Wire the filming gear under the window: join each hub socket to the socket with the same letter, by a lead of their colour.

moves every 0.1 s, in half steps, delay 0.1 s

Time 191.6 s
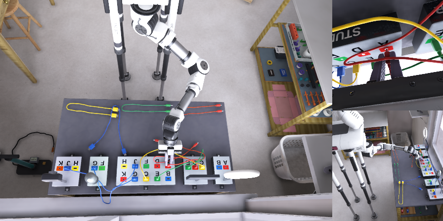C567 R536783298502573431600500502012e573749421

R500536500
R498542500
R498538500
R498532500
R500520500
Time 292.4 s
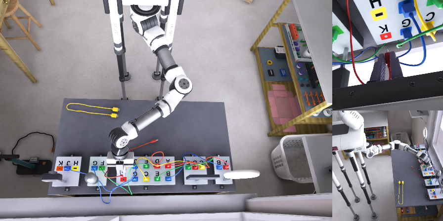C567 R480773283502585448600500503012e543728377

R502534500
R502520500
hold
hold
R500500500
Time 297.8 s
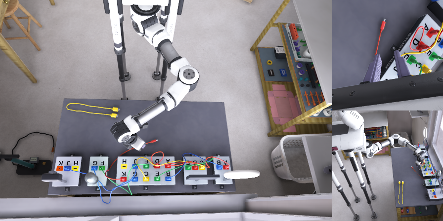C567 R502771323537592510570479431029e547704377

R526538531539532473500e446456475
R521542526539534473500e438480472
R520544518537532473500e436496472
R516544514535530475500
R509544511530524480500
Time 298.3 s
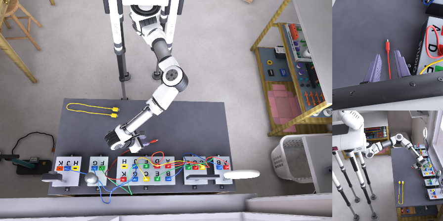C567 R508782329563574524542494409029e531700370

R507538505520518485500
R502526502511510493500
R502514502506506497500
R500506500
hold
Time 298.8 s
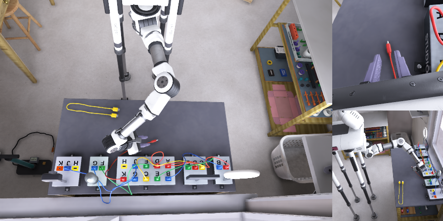C567 R509789330570566526533502406029e526706368

hold
hold
R508504503498500500495
R517510506
R529518508498500500500
R536524512498500500500e523504507
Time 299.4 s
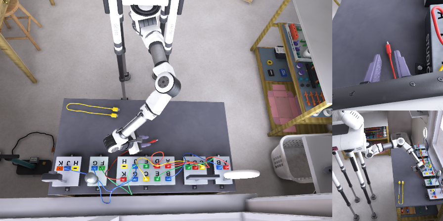C567 R511790330570567525533501406029e529706369

R532526510e517502506
R521524507
R513520504
R508514503
hold
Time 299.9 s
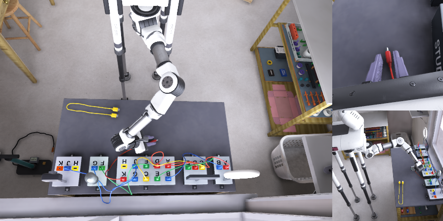C567 R517796332570567524533500406024e532708370

R500502500
hold
hold
R500500500498500500476
hold
R500500500500500500500
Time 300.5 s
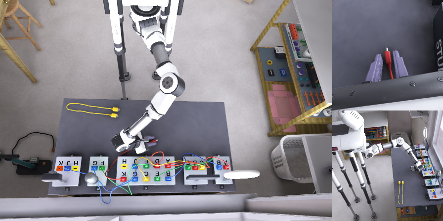C567 R518797333570567524533499406024e532708370

hold
hold
hold
R500498500
R498492500
R494484501498498502500
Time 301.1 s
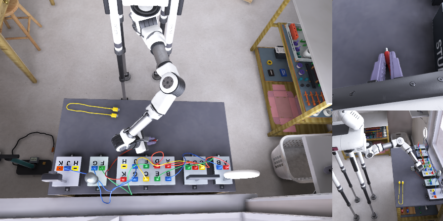C567 R518796333570567524533499406011e532708370

R478470505493494505500
R459456509485490510500
R435450512478484515500e511462507
R417448511474480519500e502462504
R404450508471478522500e498468502
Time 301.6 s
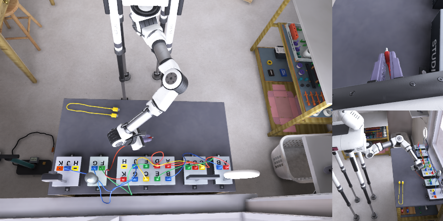C567 R507786335562576520542490410011e534700371

R400454503469476522500e494474501
R397458499469476522500e488480498
R395460495469478522500e483482496
R392464489469478522500e475486493
R391466485469478522500e471488492
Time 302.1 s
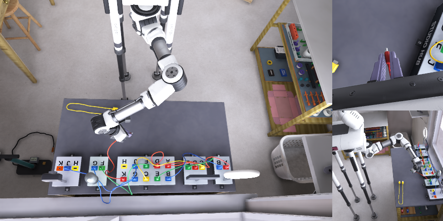C567 R479774335542591507562477425011e530694370

R391470482469478524500e466492490
R392472477469478524500e458488489
R392474475469478522500
R392476471469478522500
R391480467467478522500e444500489
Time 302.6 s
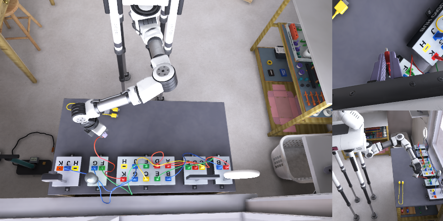C567 R450766329523596486581473448011e518692367

R393482463467478522500e438498490
R394486457467478522500e432504490
R397492452469478522500e433512492
R402502446469478522500e429516495
R407508437467478522500e427520497
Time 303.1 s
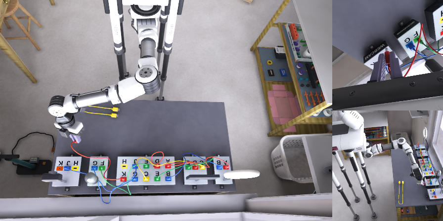C567 R421763318509592462595480474011e500694365

R421520429467478522500e431530499
R438532423467480522500e441542499
R460546422468482520500e456544502
R479552430474484517500
R493550448481488512500
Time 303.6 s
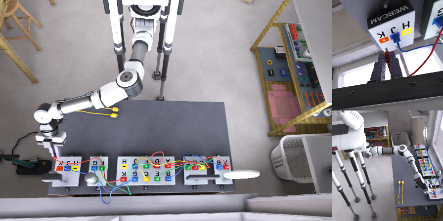C567 R404770299502579438600495497011e485704365

R502546469489492507500
R504534485
R503520496498500500500
R502510498
hold
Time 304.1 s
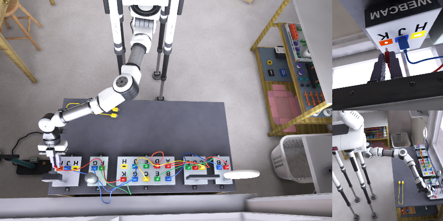C567 R404779293501574433600500502011e483710365

R500500500
hold
hold
R502504500
R502510502
R502512502
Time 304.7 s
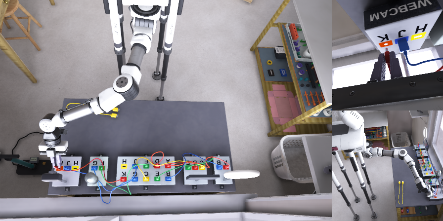C567 R404780294501574433600500502011e484711365

R500512500
R500514500
R500518500
R500518500e492502501
R500524500
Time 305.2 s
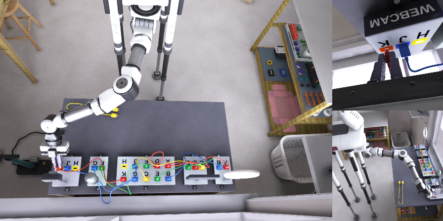C567 R404783293501574432600500502011e483712366

R500530502
R500538502
R500540502
R500546502
R500548500
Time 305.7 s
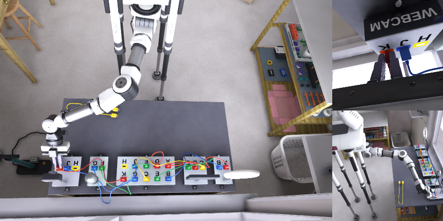C567 R404785293501572430600501502011e482714366

R500544502
R500526502
R500508502
R500500502
R500496502504500499500
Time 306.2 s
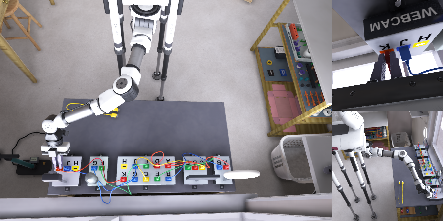C567 R404785293501574432600500502011e483713366

hold
hold
R500500500500500500500
hold
hold
hold
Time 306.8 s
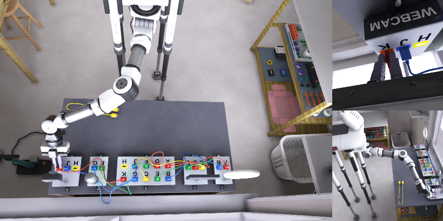C567 R404785293501574433600501502011e483714366

R500500502500500500510
R500500500500500500507
hold
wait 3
R500496502
R499488508
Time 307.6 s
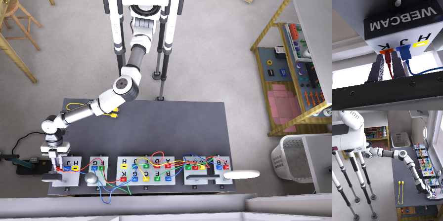C567 R404784293501574433600501502018e483713366

R500476514502502498500
R503460522507506493500
R506446530512512486500
R513440539519522477500e516446498
R520444550527528472500
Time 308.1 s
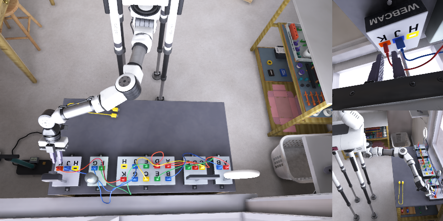C567 R405773300502579439599491492018e487705365

R530454561530532468500
R539468570534534465514
R544480575534534463500e523464503
R548492579534534463500e523472503
R551504582534536463500e518482502
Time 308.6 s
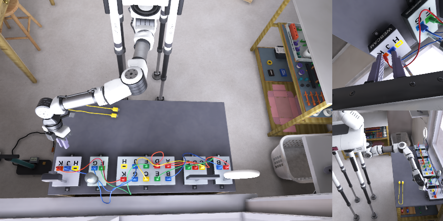C567 R416765319514591461585469457026e493695365

R552512580534534465500e514492500
R552516580534534465500e510494501
R552520578534534463500
R554522578534536463500
R554526576534536463500
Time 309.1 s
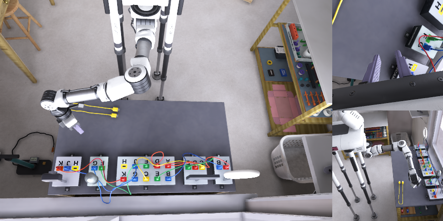C567 R430769340534592481553465423032e496693365

R554530574534534463500e492510499
R551532572534534463500e482502500
R551534570534534463500e474490503
R549536568534534465500e468502502
R546540563532534466500e460500505
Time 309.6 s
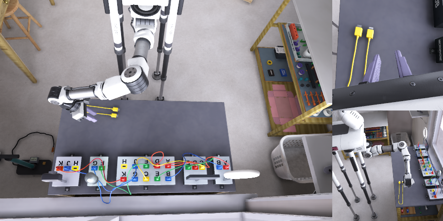C567 R444778359559580493515480403032e491694365

R541544555530532468500e456510504
R534544542525526473500e466526500
R524540529520520479500e476536499
R512530515511512489500e484528500
R505518505503504496500e488510502
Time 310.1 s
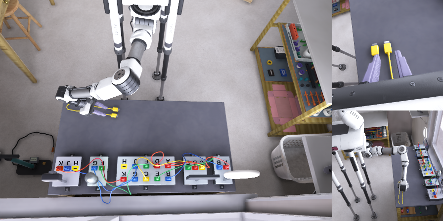C567 R451788369574567493490500400032e483700366

Re496502501
R500502500500500500500
hold
hold
R508502499500500500495
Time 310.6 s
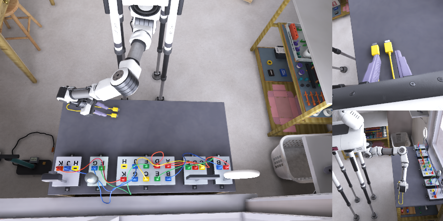C567 R452789369574566493490500401032e483700366

R518508498
R530514494500500502500
R535520494
R532524496
R522524497
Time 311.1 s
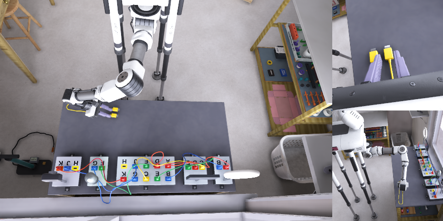C567 R459793368574567493490500401027e488701365

R514518498
R508514499
hold
hold
hold
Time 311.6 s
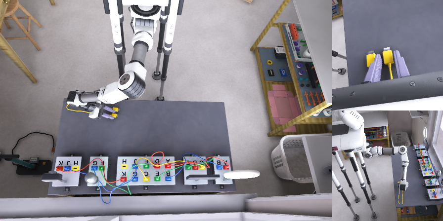C567 R461796368574567493490500401027e489703365

R500500500500502500473
hold
hold
hold
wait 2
R500496500498498500500
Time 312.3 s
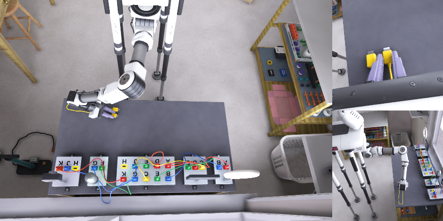C567 R461796368574567492489500401019e489703365

R500488500
R501476496497496504500e514476500
R505464489491490511500e526462501
R507454479482480518500e547450502
R510448468477472525500e561446506
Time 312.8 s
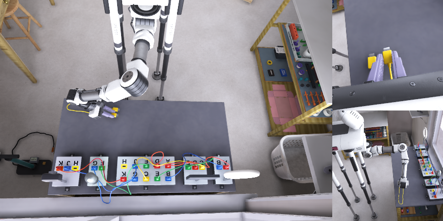C567 R462789365569572493498492400019e495695365

R513450456473468530500e574444511
R516452448470466532500e581446516
R517456443470466534500e581452520
R519460439470466534500e589476521
R518464437470466532500e593498520
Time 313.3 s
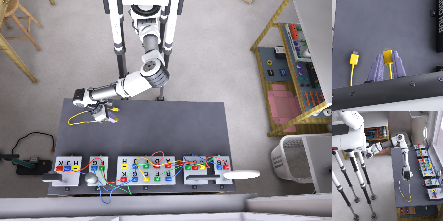C567 R466776352547587489533471410019e517683369

R520466435468466532500
R520468433468466532500
R522470431470466532500
R521472427470466534500e560492529
R521476425468466534500e554494527
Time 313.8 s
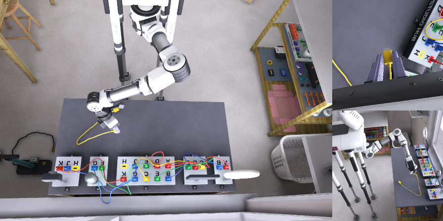C567 R471768333525594475569465437019e536682376

R523478427468466532500
R521482427468466532500
R521490425468466532500
R522500423470466532500e536528514
R521508425470466534500e532536510
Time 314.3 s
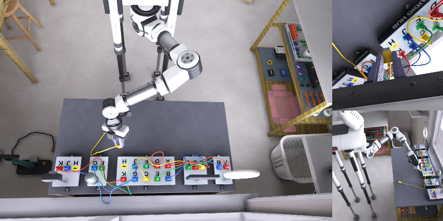C567 R477764313509588454593476473019e548686381

R518520431468466534500e529550506
R513534442472470530500e518560500
R510546454475474523500e514564498
R504548469482482516500e508558497
R502546484489490511500e504546498
